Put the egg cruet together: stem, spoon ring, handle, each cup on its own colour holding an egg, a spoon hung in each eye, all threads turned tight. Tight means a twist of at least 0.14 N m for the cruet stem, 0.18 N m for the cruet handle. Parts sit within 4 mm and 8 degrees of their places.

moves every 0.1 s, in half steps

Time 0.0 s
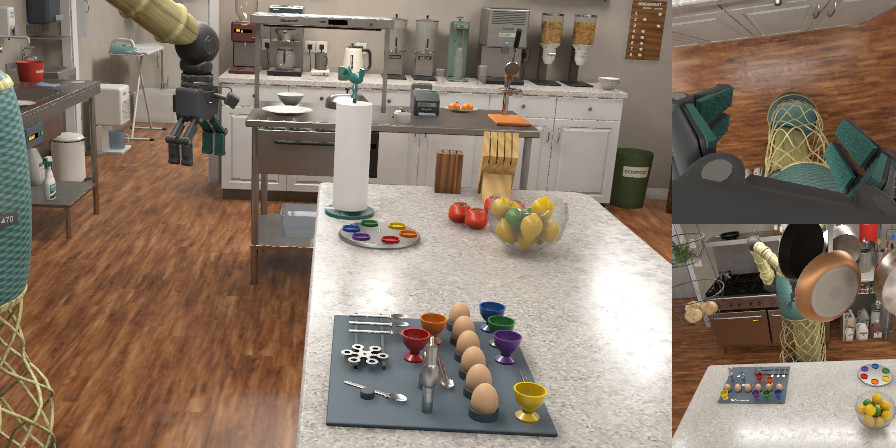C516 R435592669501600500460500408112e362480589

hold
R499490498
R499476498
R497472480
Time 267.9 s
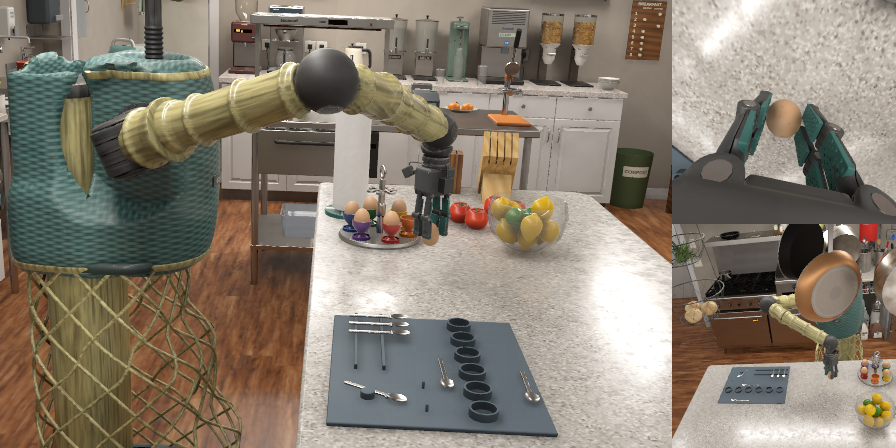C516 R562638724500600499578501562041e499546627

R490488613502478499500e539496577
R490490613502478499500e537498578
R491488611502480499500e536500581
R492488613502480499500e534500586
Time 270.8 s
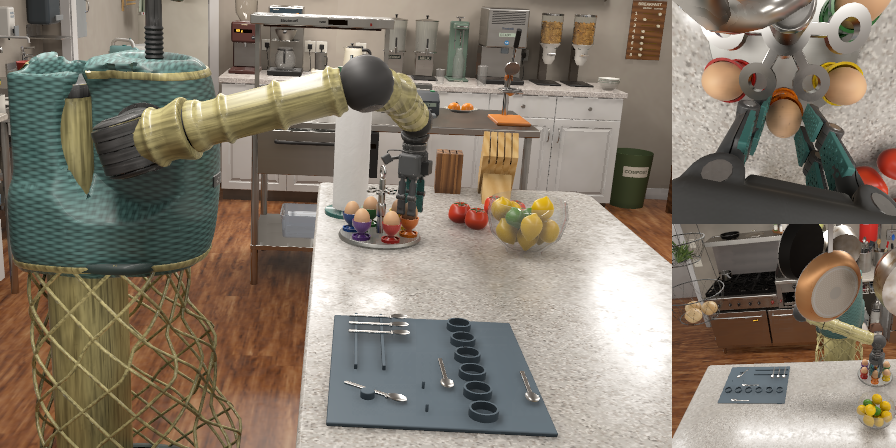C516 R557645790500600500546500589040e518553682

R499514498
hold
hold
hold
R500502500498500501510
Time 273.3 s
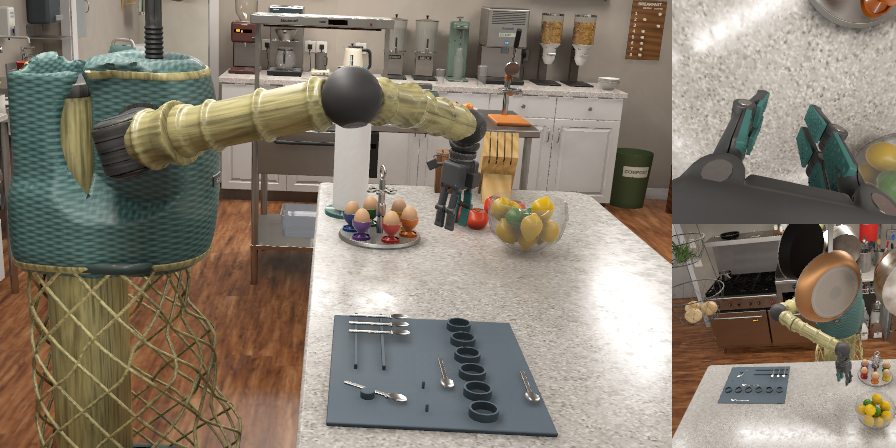C516 R578638737493600506569500573047e510555644

R509504389503516503496e466508419
R509502389503516503500e462506420
R508504387504516505500e461508424
R508504387504516505500e460512427
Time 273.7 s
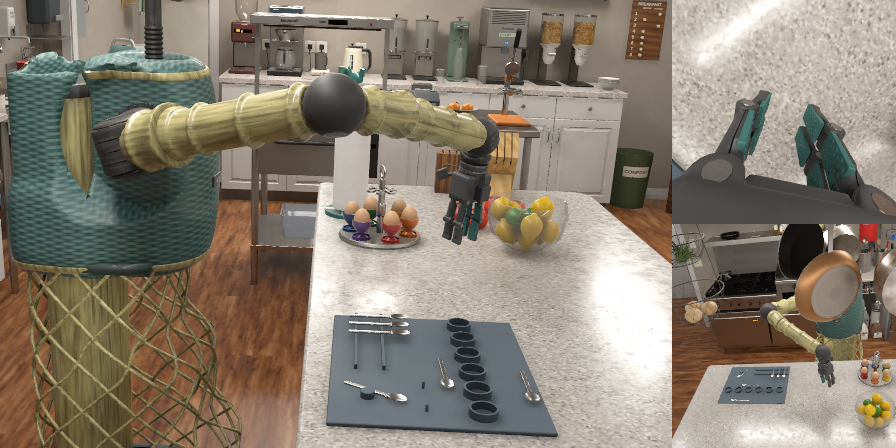C516 R580639713491599511577500564043e502557626

R509504389503516503500e459514430
R507502390503516503500e458512434
R507504390504516505497e458512438
R507504390503516503500e460512444
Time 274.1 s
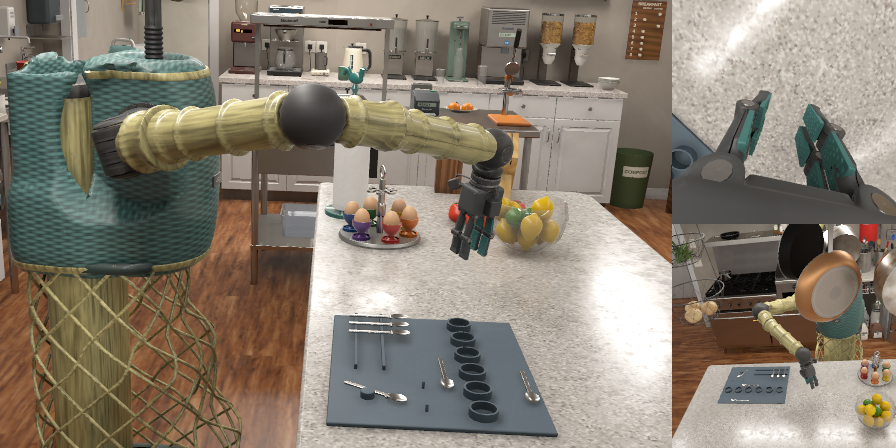C516 R581640688490598515584500554040e493560611

R509504391503516503500e458514447
R510502389503518503500e459518448
R508504387503516503500
R507504390505516502500
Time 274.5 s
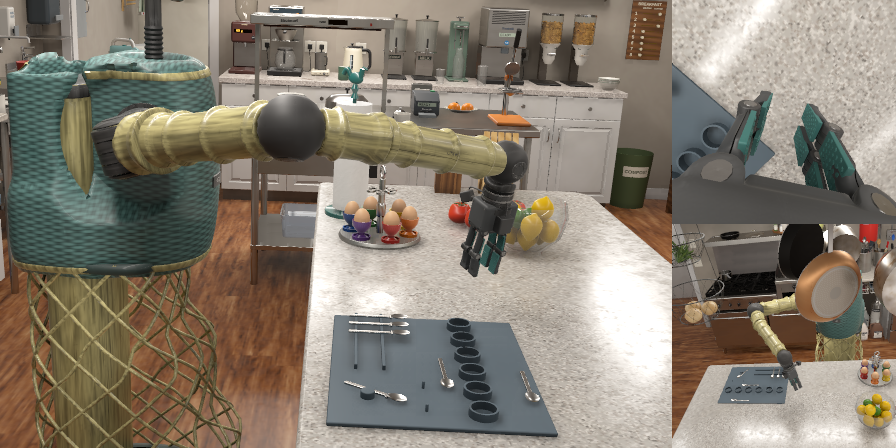C516 R583641664490598520590500543040e485563600

R509502389505516502496e463516460
R509502389504516501500e466518463
R509504389503516501500e467518467
R507504390503516503500e471518472
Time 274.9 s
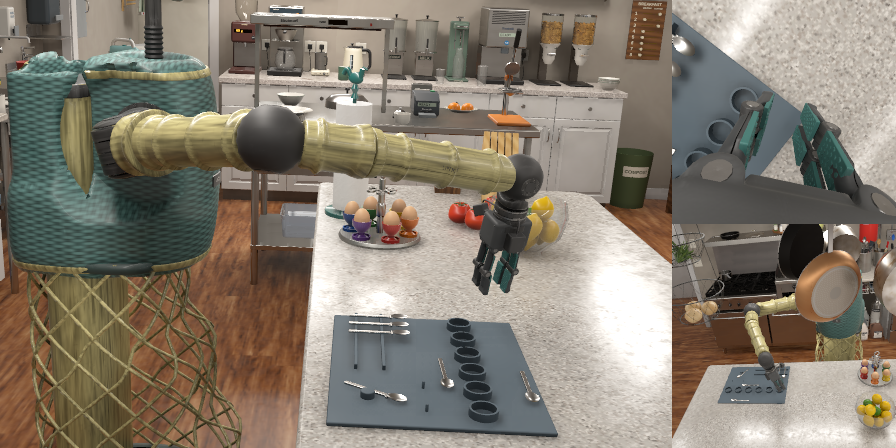C516 R585642640491597525595500532036e477567592

R509504389505518502500e475514477
R509504389504518501500e480516479
R509502389504516501497e479516482
R509504389504516501500e487520486
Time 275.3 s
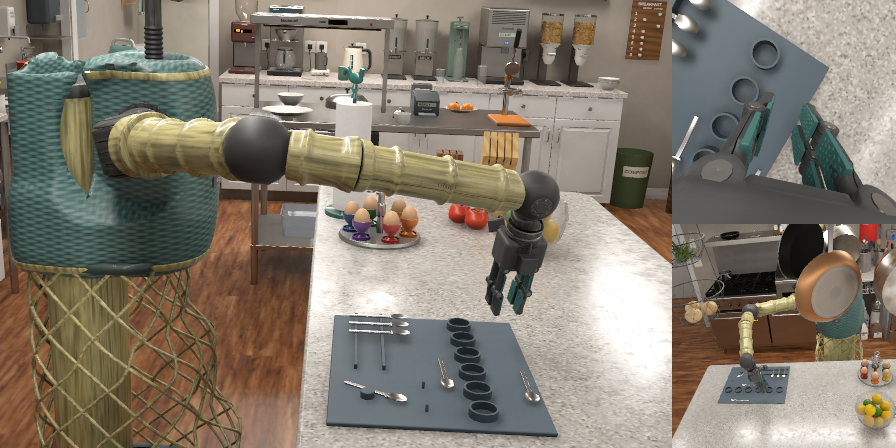C516 R587642615494595530598500519033e472570587

R509504391504516501500e495518491
R507504390503516501500e498518494
R509502389502516499500e501518497
R509504391504516499500e507524502
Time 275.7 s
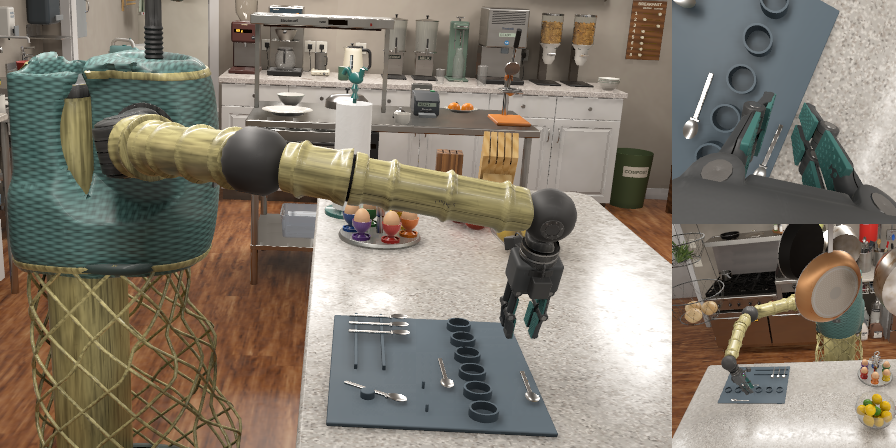C516 R589643591497594534600500508033e471575586

R509504391504516501496
R508506400504516501500
R507510411502514499500
R504518444500508500500
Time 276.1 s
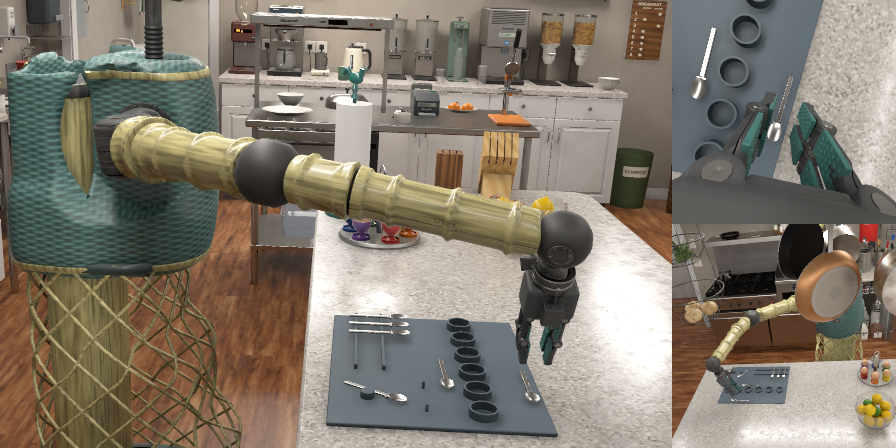C516 R590645569501593538600500497029e477580589

R502528476500504500500
R503520497
R501506502
R499496503497500499500
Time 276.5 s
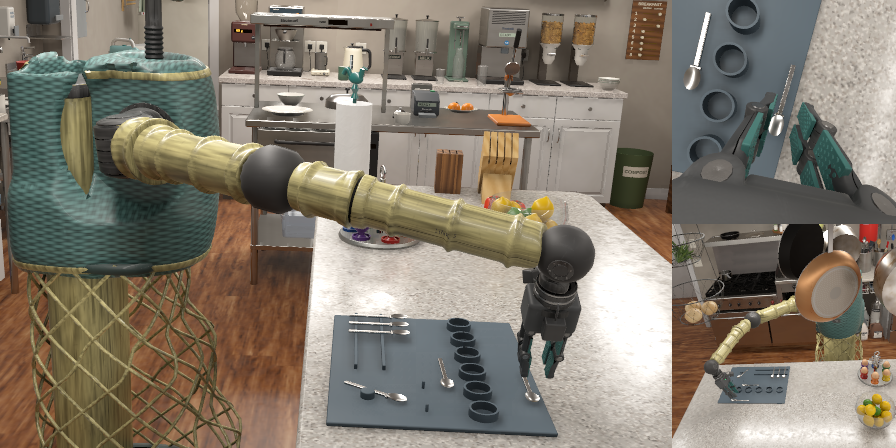C516 R590649568501592538600501496029e479583591

hold
hold
hold
R501500502
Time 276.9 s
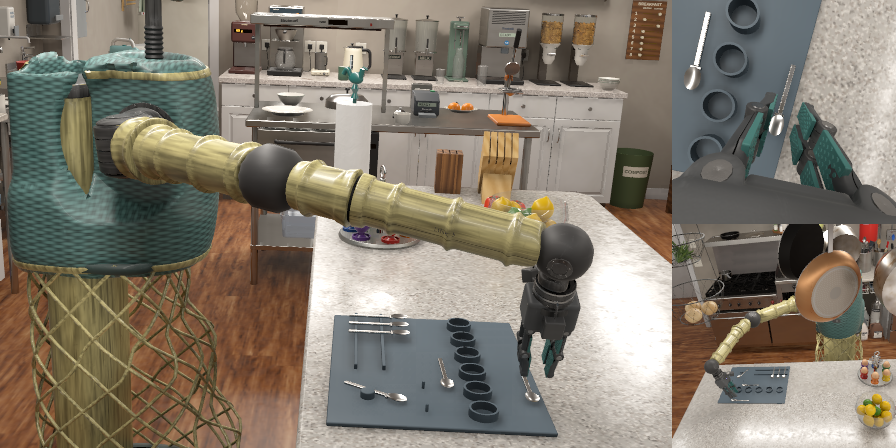C516 R590649568502593537600500496029e478583590

hold
R501498504
hold
hold
hold
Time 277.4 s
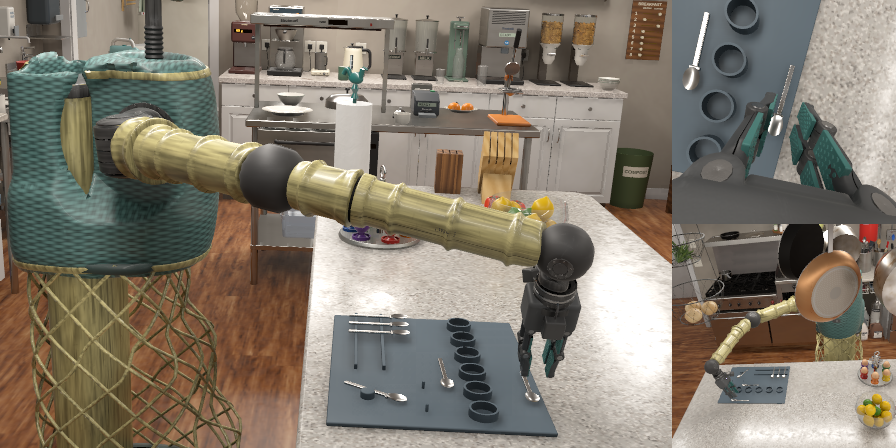C516 R591649568502593537600500496029e478583591

R496510501500502500500
R494524502500504500500
R496538501500504500500
R498544501
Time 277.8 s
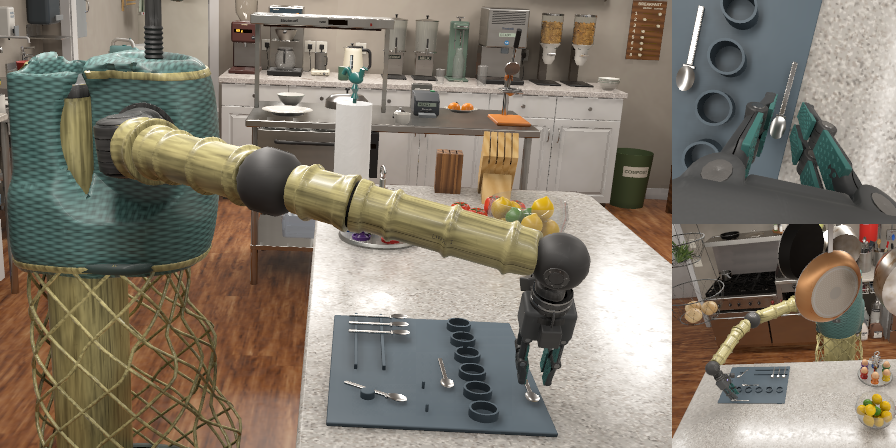C516 R590654568502593537600500494029e477584590

R501538502
R499524503
R499508503
hold
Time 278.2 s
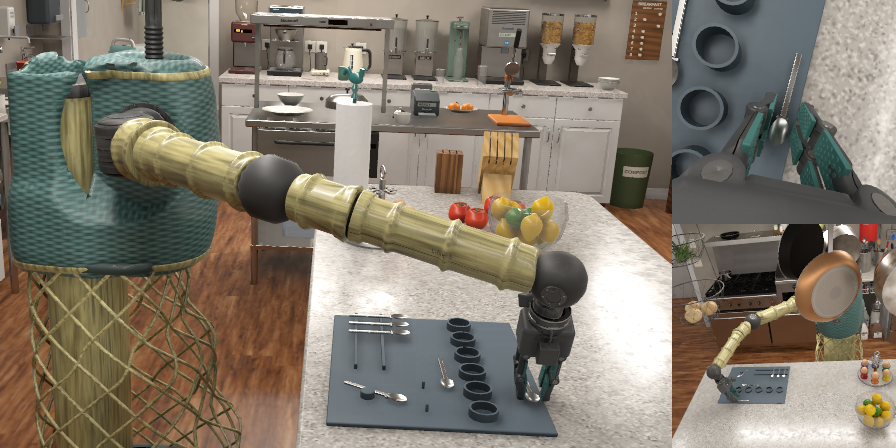C516 R590660568502593538600500493029e478587590

R500500500500500500484
hold
hold
hold
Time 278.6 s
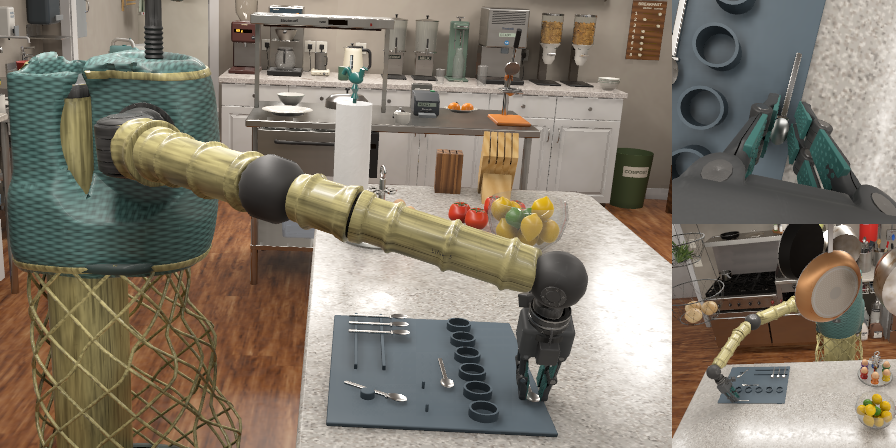C516 R590660568502593538600500493022e478587590

hold
hold
R499482504e494496496
R496466512498496501500e487482492
R489462536492486501500e478468484
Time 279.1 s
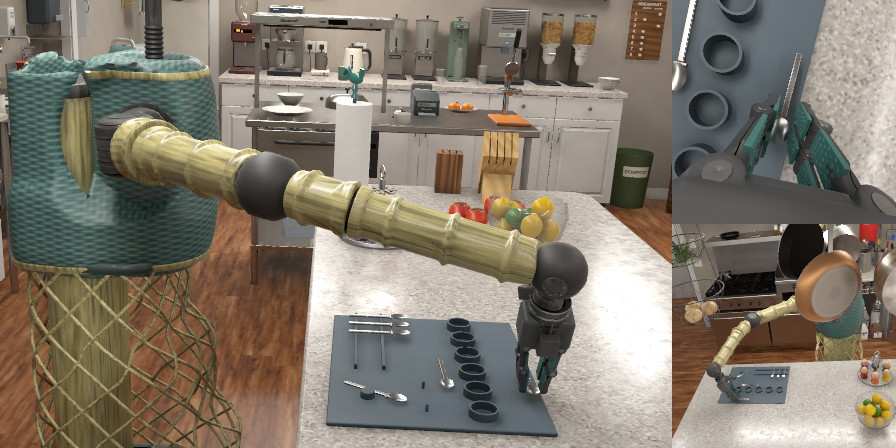C516 R589656569501593536600500496021e477586589

R483466561487476500500
R480470577485470499500
R478476584485468499500
R476480584484466497500
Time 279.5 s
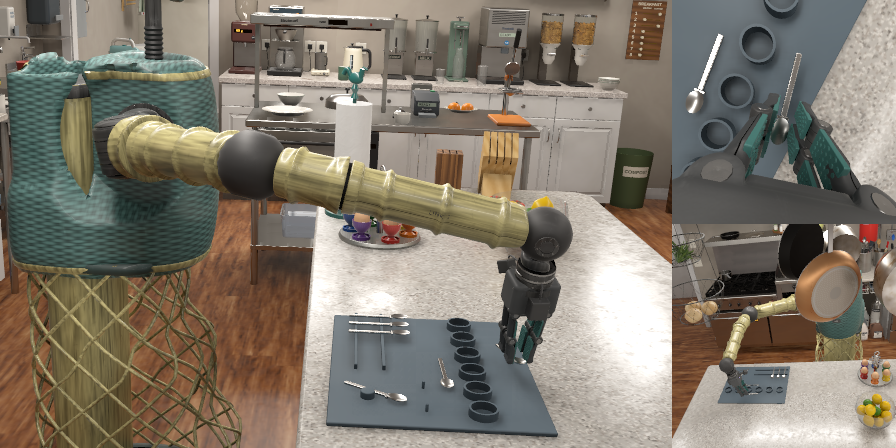C516 R585650586496597524598500518021e470576585

R476480584484464495500e479468488
R476478584484466495500e480474490
R479478586484466495500e486472496
R479478586485466494500e489470499
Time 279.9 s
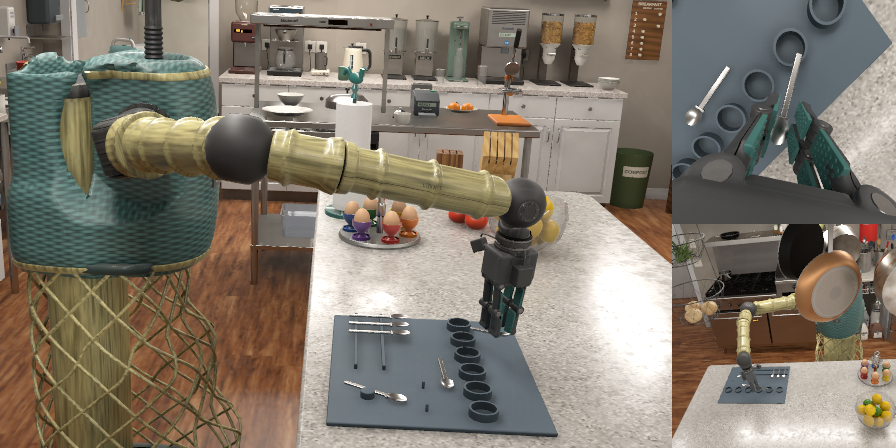C516 R580646604496599510590500543021e466569583

R479480586485466493500e489472499
R479480586486466490500e489474499
R477478586486466490500e492476501
R477478586488466489500e494478502
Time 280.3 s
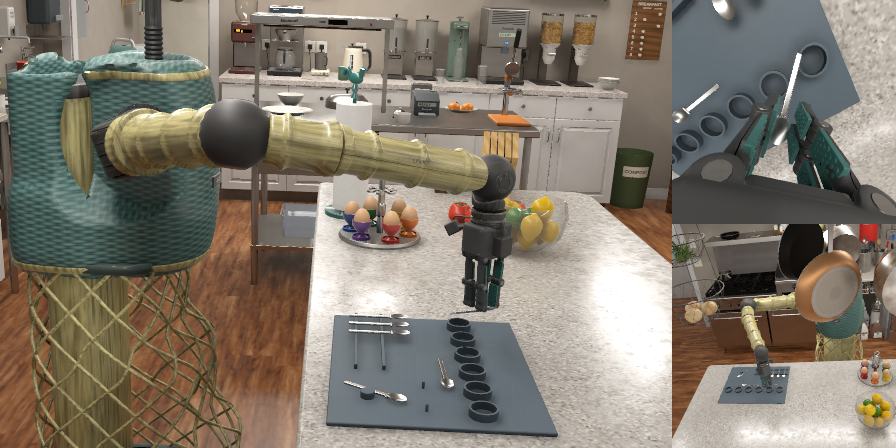C516 R575642622503600498576500565021e463563583

R479480586488466489500e497478503
R479480586489466487500e497480503
R480478585491466486500e498478505
R478480584491466486500e500482506
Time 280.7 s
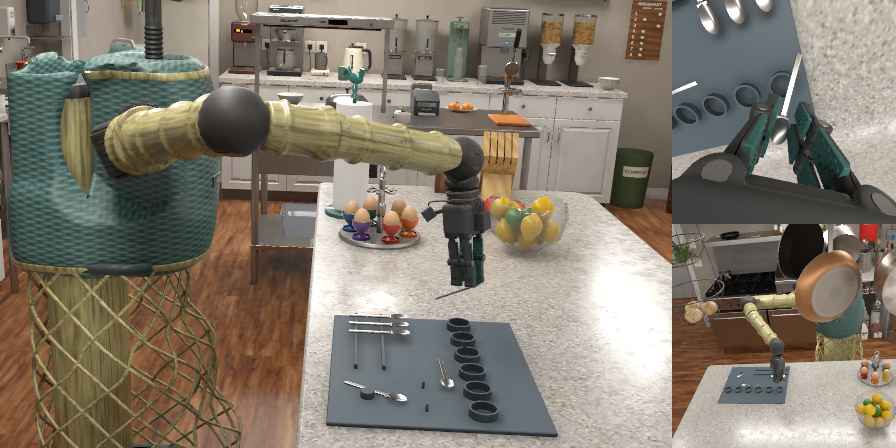C516 R572638638513599492560499580021e463558584

R479480586491464486500e499484504
R479480587492464484500e502486506
R479480586494466483500e503484508
R479480586494466483500e502486506
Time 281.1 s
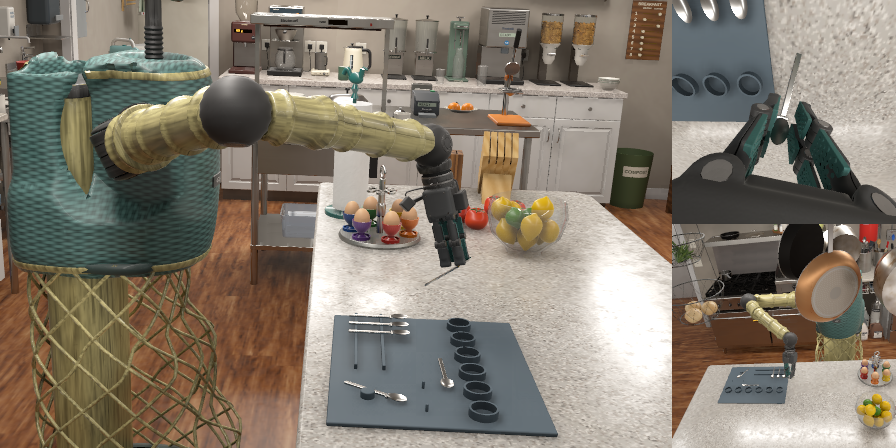C516 R566633659529595491534499594021e463555585

R479480586497466484500e504488507
R479480586499466484500e504490507
R479480587498464482500e504488507
R479480587500466481500e507494508
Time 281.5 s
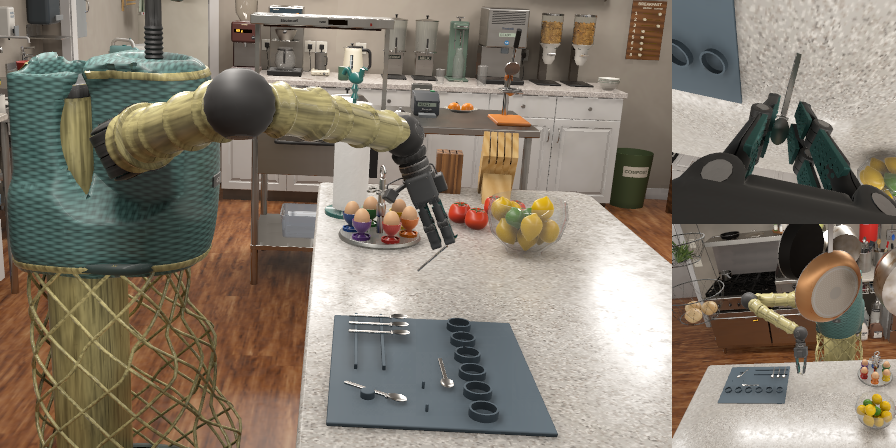C516 R562629678543590497508499600021e464552587

R477480588500466483500e509496508
R477480586502464482500e509498508
R479480586504464482500e509498508
R479480587505466484500e513504508
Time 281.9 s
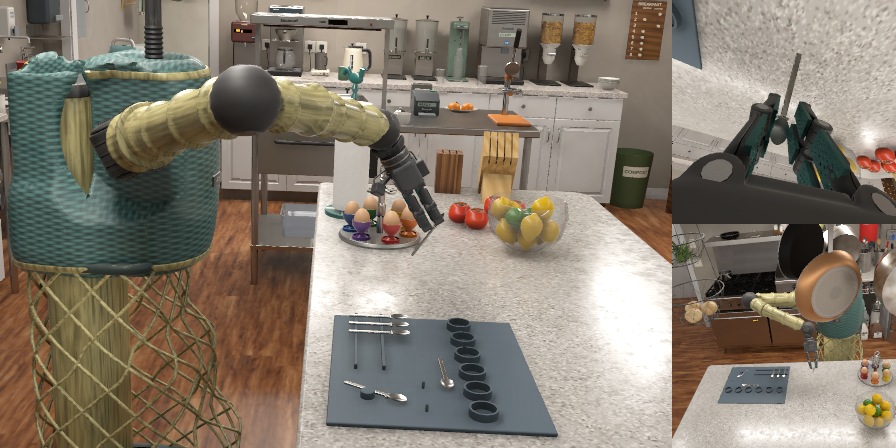C516 R557625696554584511482499598021e467551589

R479480587505466484500
R479480587507464483500
R479480586509464482500e513506508
R477480586509464484500e518514511
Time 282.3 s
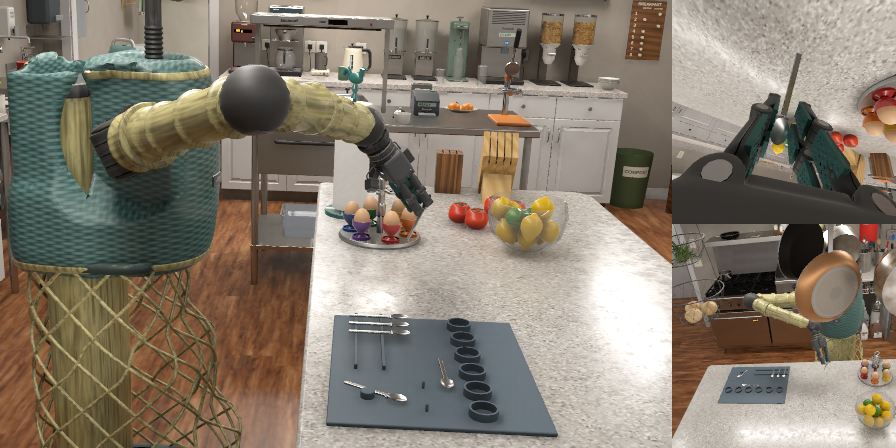C516 R552620715558576529457499590021e470551592

R477480588509466484500e520512510
R479480587512466485500e521512512
R479478587514464485500e521514512
R477480586514464485500e524516515
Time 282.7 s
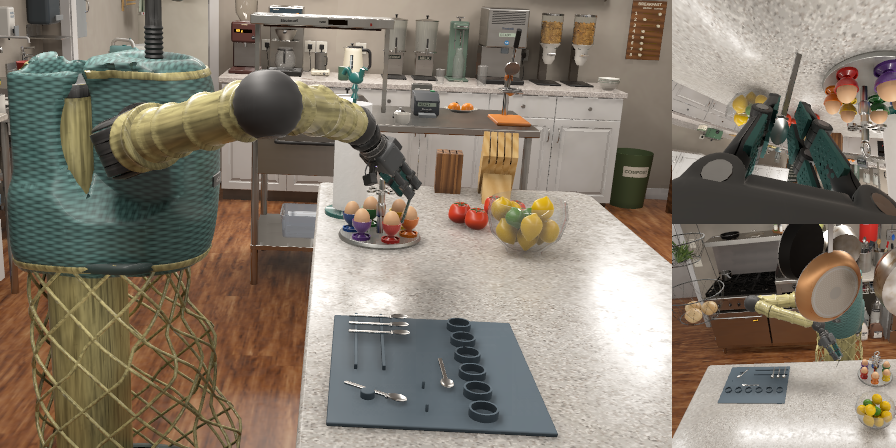C516 R548616735556566549435499576022e475553595

R477480586514466487500e527516518
R479480586515466488500e528514520
R479480586515464488500e529512524
R477480588517464488500e532512527
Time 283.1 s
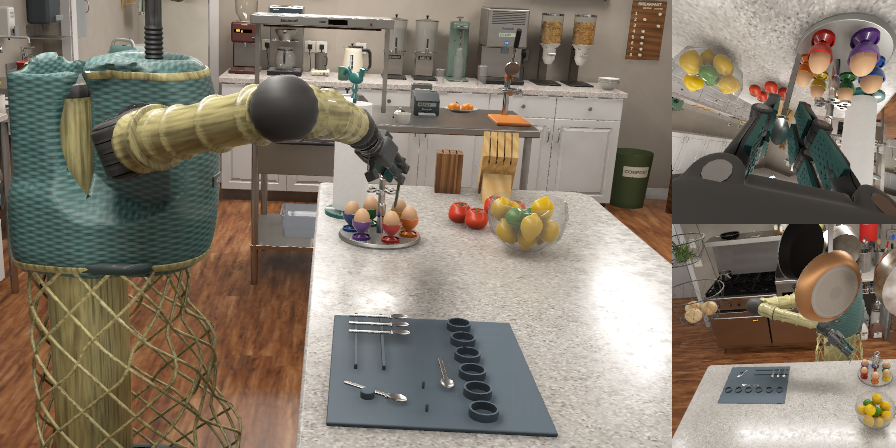C516 R542612753546556569417499556022e482555600

R479478586518466490500e534506533
R479478586518466492500e535494541
R479480586519464494500e536482549
R479482581517466494500
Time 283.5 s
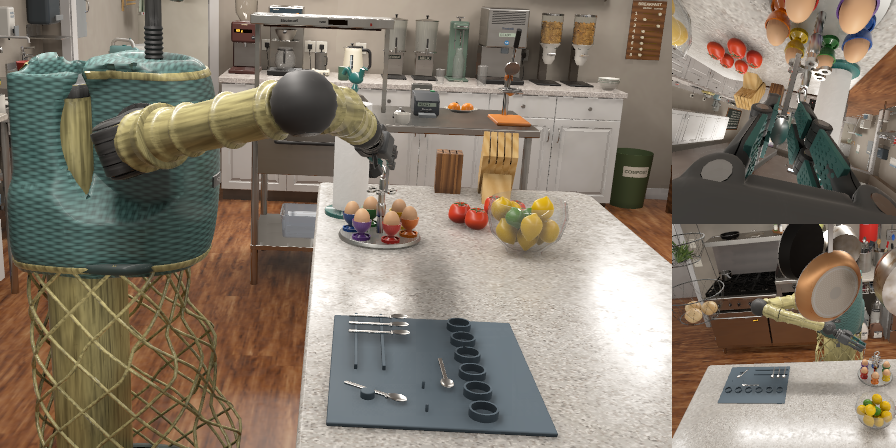C516 R537607772529543585406499533022e489554609

R484488569515472495500
R490506546509482497500e522472545
R494522521506492500500e517508519
R499518504e511522502
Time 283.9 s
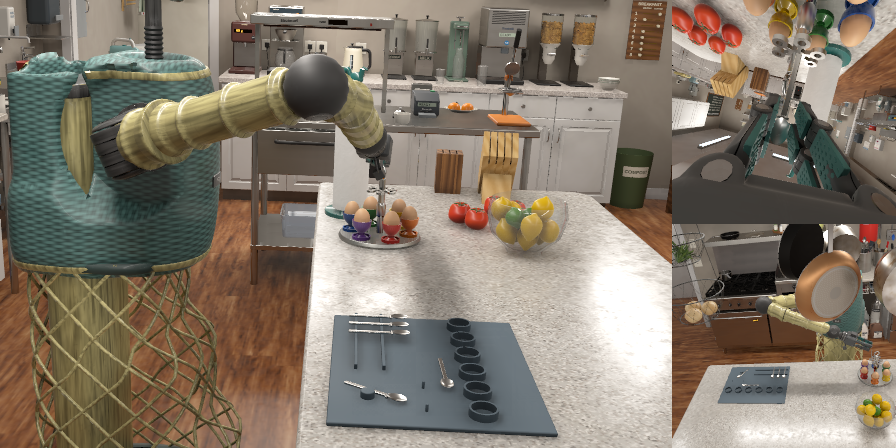C516 R535610780520537591402499522022e494548618

Re504512499
Re500500500
hold
R501500502
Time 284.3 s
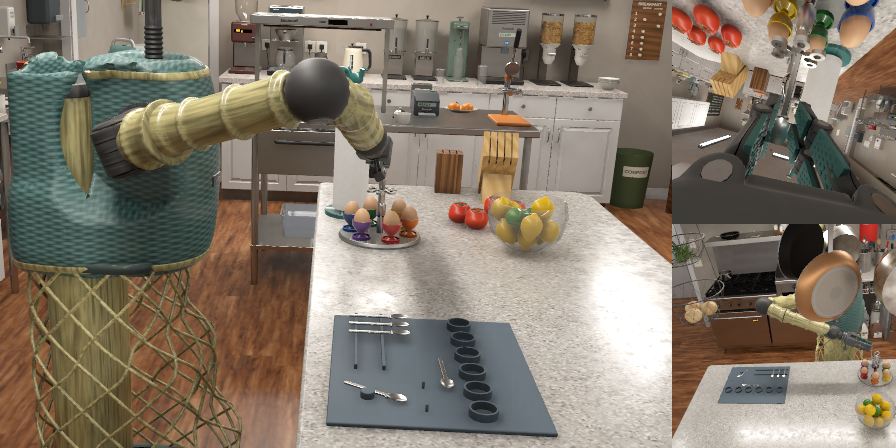C516 R535610781520537591402499522022e495550618

hold
hold
R499500498
hold
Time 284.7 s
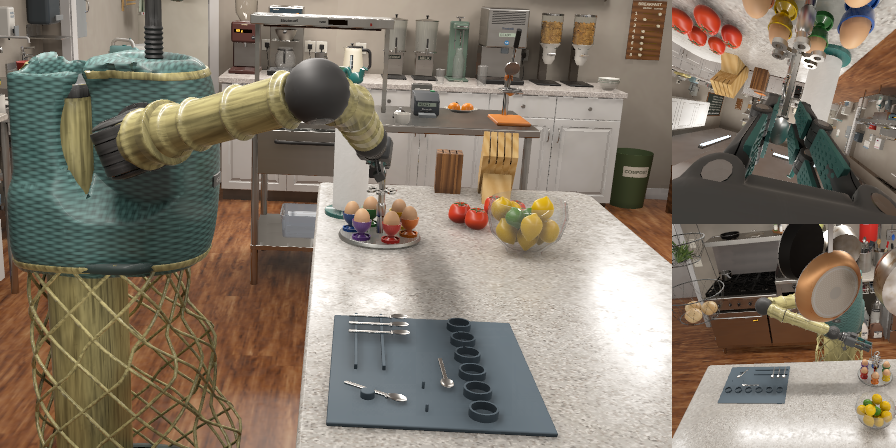C516 R535610780520537591402499522022e495550618

hold
hold
hold
R501504502e502512495
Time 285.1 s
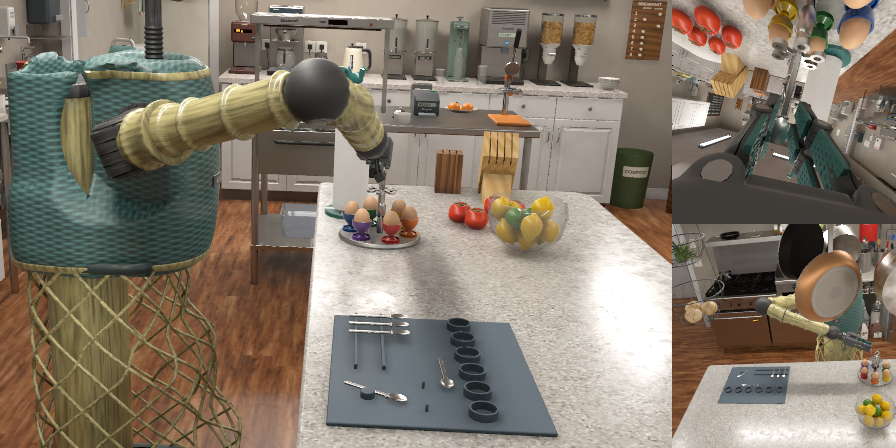C516 R535610780520537591402499522022e495550618

R501506502498502501500
R502508499
R500508500
R498510501
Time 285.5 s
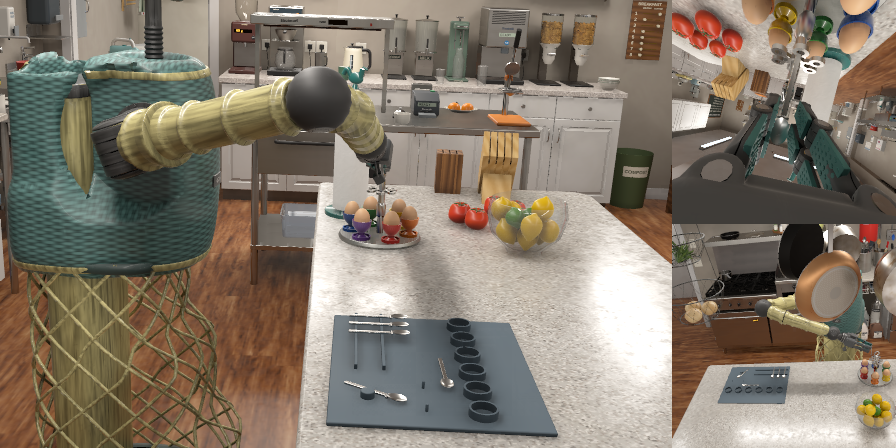C516 R535612780520538590403498523022e496553617

R500512500
R500510500
hold
hold
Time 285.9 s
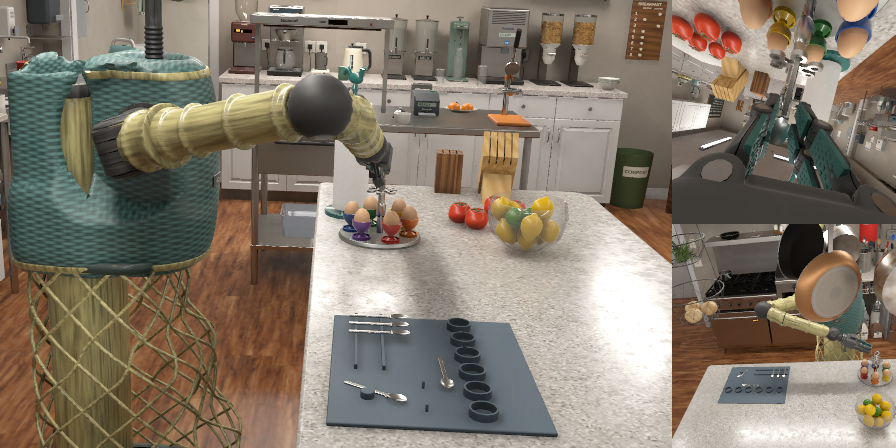C516 R535614780520538590403498523022e496556617

hold
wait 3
R499498503
hold
hold
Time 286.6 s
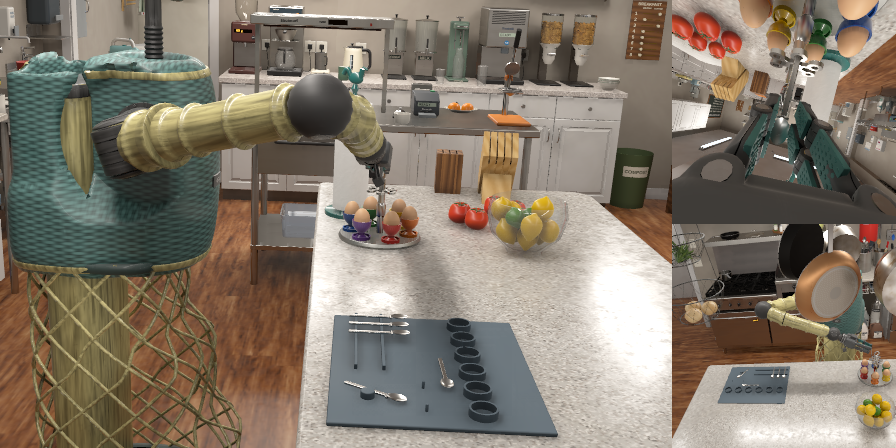C516 R535613780520538590403498523022e496556617

hold
R500522500
R500548500
R500572500
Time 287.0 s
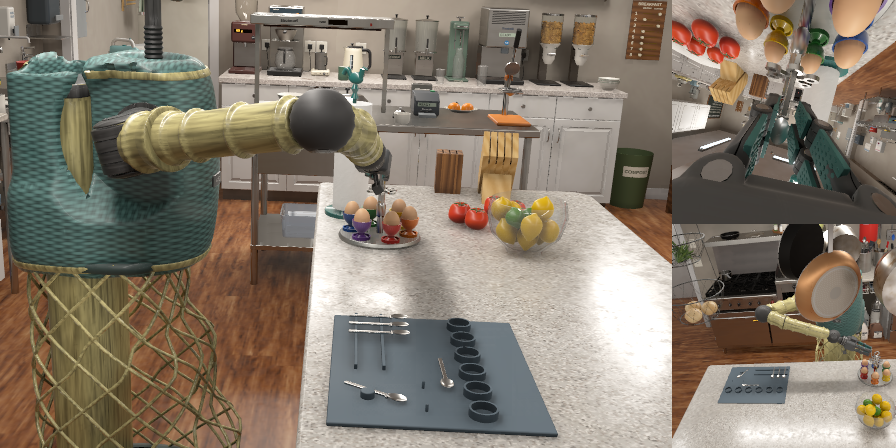C516 R535620780520538590403499523022e498562616

R500580500
R498566501
R498542501
R498520501
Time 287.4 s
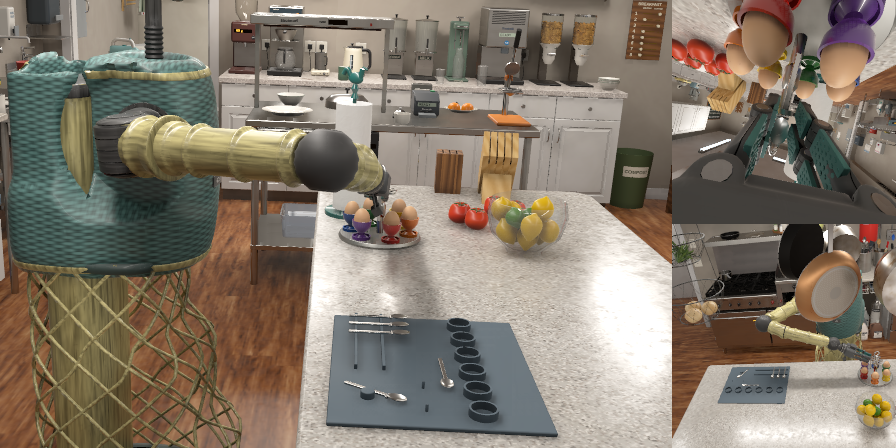C516 R535633780520538590403498523022e500579614

hold
hold
R499500503500500500510
R499500503500500500507
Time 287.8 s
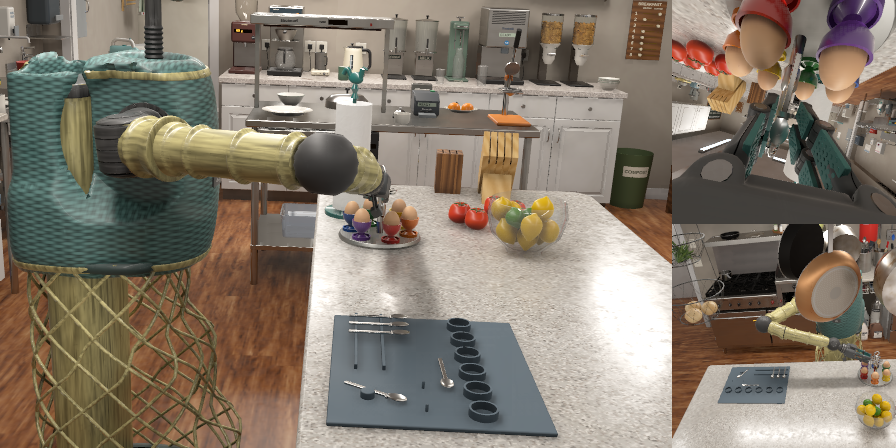C516 R535633780521538590403498523031e500581614

hold
hold
hold
R500500500
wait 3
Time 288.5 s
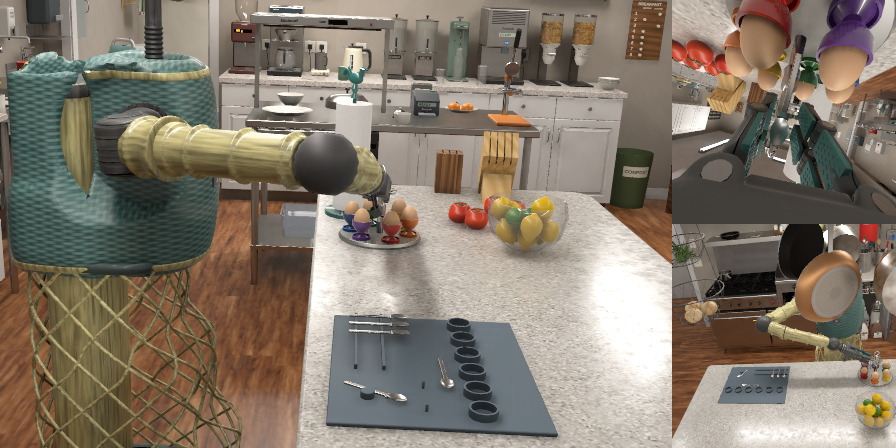C516 R535633780520538590403498523029e500581614

R500484494
R498470482498504501500
R500474458492514503500e471494465
R507486434487524505500e460518446
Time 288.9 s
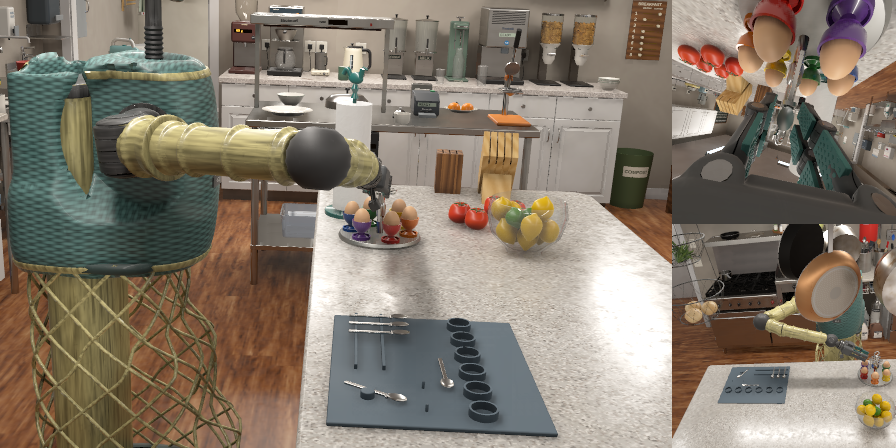C516 R535628774526542587405498530029e496578610

R511500409482534508500e451524437
R513508396478542510500e446516436
R513512390477548512500
R513510390479548513500
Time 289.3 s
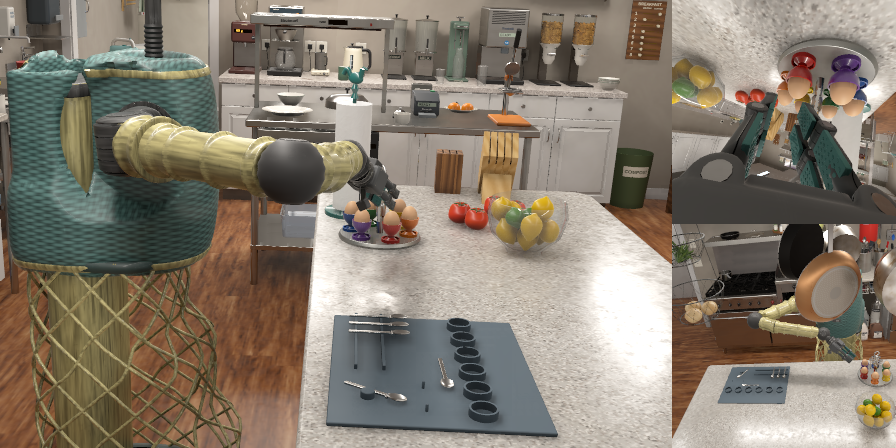C516 R538629751547556568419498558029e485581597

R514510387481548517500e452478459
R514512387481548519500e456472464
R514512387482546521500e461472473
R514510387482548521500e463468472
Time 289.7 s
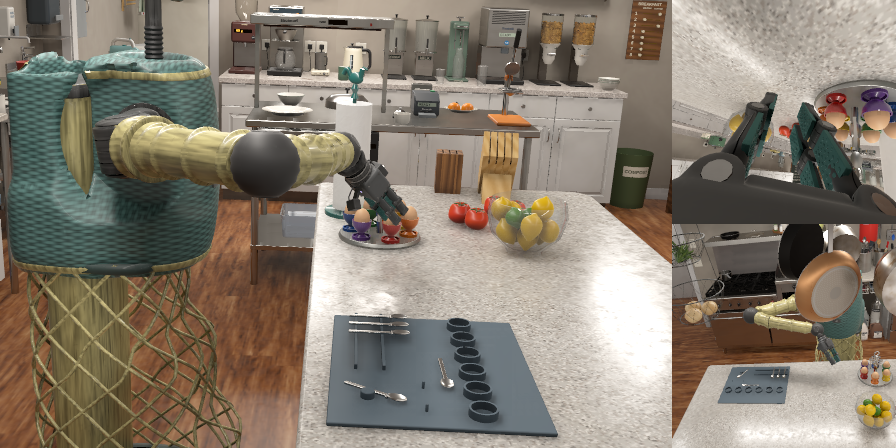C516 R541632726557571542444496583029e475576588

R512510388484548522500e464474476
R514510387487548524500e468480481
R514510387489546525500e469484483
R512512388490548527500e471484483
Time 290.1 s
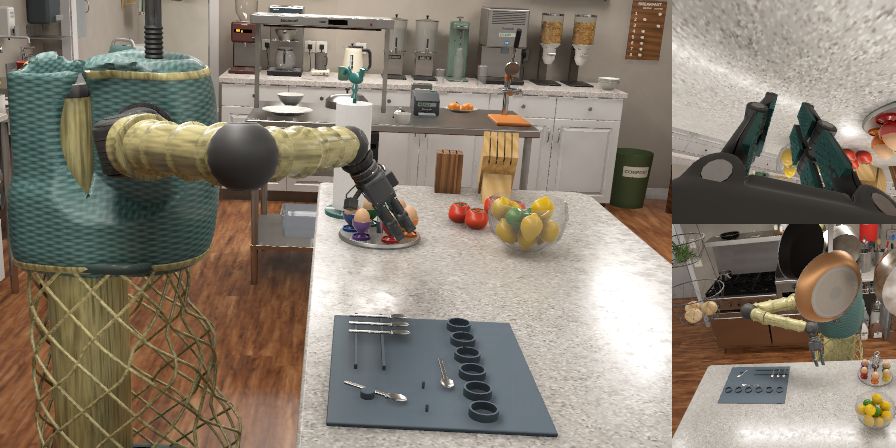C516 R543634701554583516476496597029e466572583

R510512389493548528500e468486481
R512508388495548527500e468488481
R512510386498548526500e469500483
R512510386500548525500e466498480
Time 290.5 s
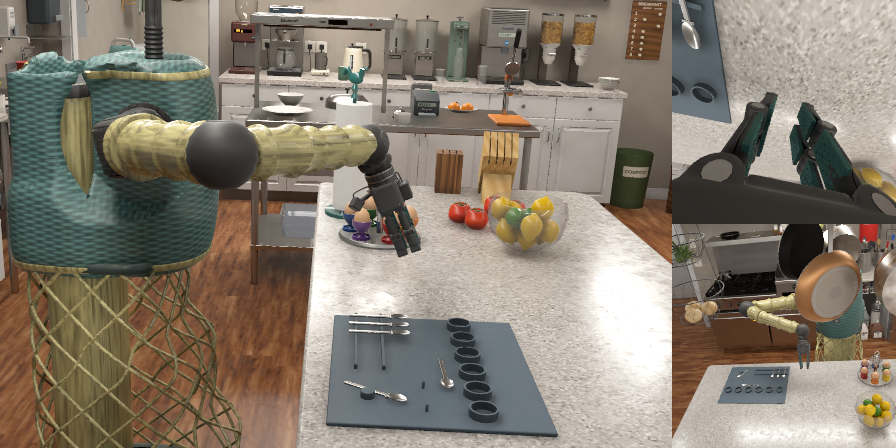C516 R545636677539592498512496599029e459571578

R512510388503546527500e469502483
R513508390505546526500e471506484
R512510388507548525500e471510484
R510510389508548523500e469510483
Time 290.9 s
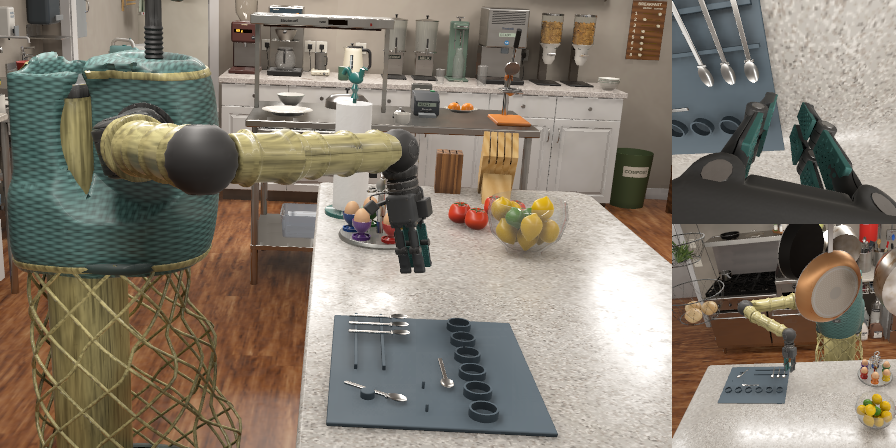C516 R548638652519598493546497589029e451572574

R511510390510546522500e469510483
R512508392512546521500e471512484
R513508390513548521500e475512488
R512508392517546518500e475514488
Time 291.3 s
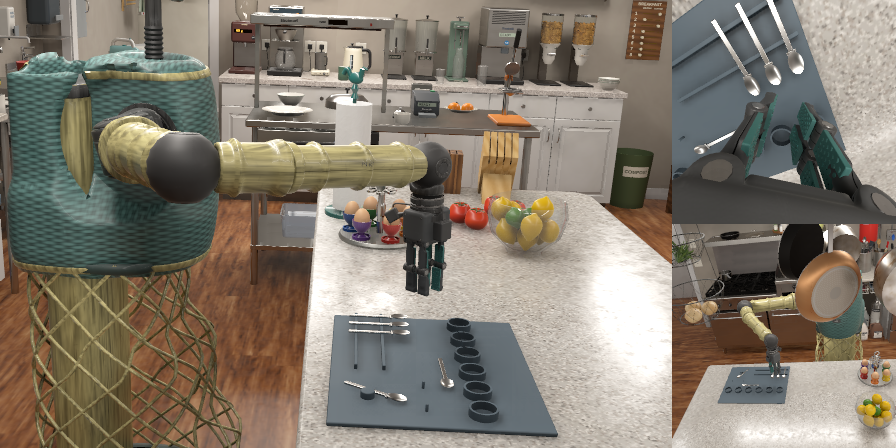C516 R550640628502600500574498567029e445575571

R511508390518546517500e475516488
R512508392518546515500e480514490
R512508392519546512500e482516491
R512506392520544510500e478514491
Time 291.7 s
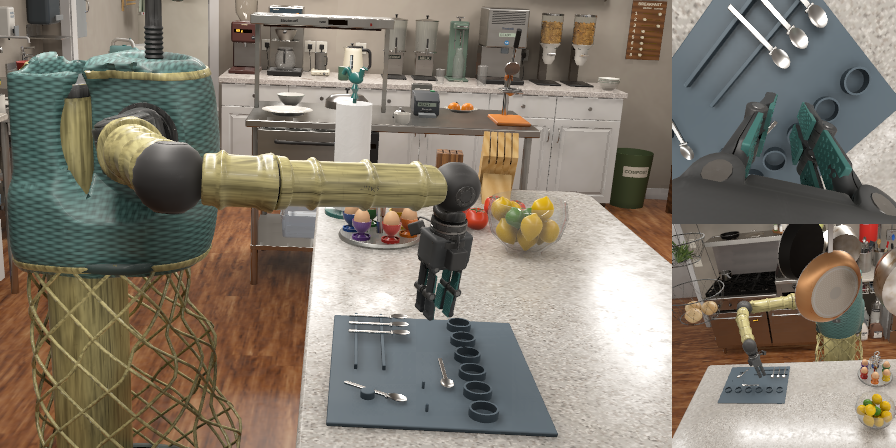C516 R553642604494598517593499538029e440579568

R511508390522546507500e480514492
R511508397522544507500e487520494
R510510406520540504500
R509512423517534500500
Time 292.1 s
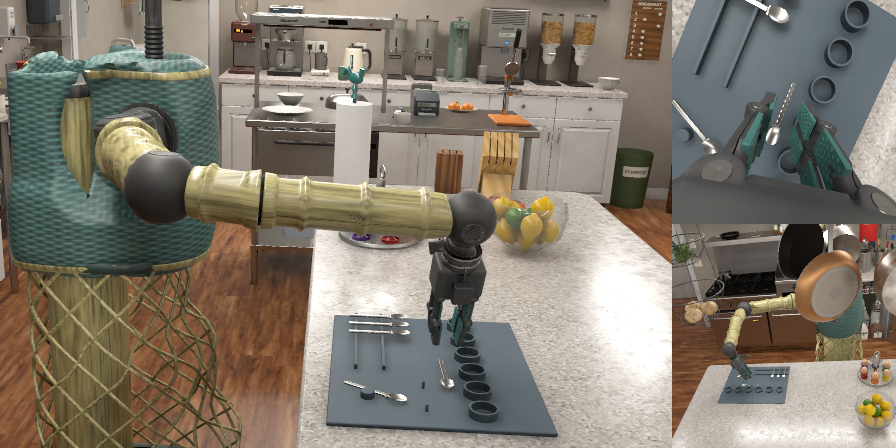C516 R555644582498594535600500507029e437582567

R505520454509520501500
R502526482503510501500
R502520499500502500500
hold
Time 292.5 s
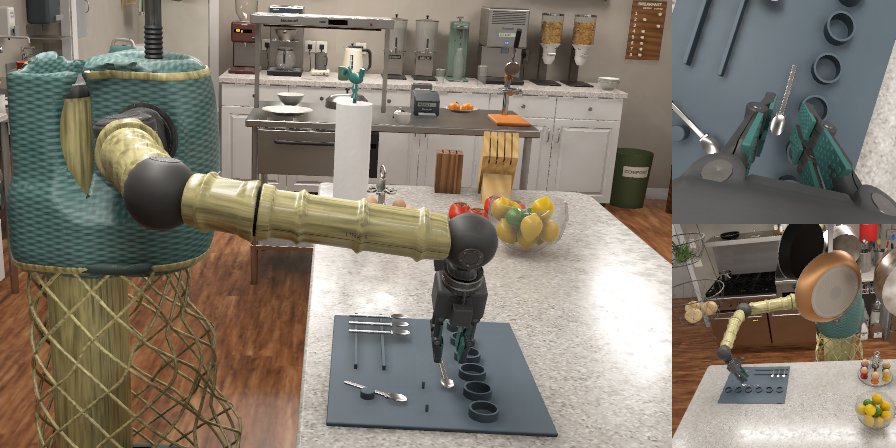C516 R555649577499592538600501500029e436584566

hold
hold
hold
R501500502
